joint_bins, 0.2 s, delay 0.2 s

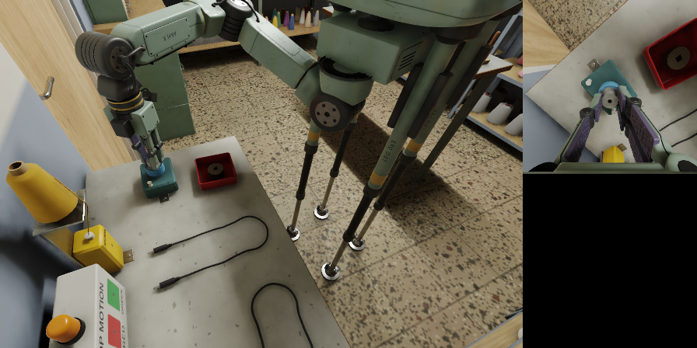R joints 78 114 -84 100 -65 92 168, 669 -200 93, 0 0 -100, -58 81 0, 23. Torso joints 603. Base. Camera 751 318 530, -43 -51 -74, -77 64 1

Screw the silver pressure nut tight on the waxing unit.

128 128 128 128 128 129 125 74 128 128 128 128
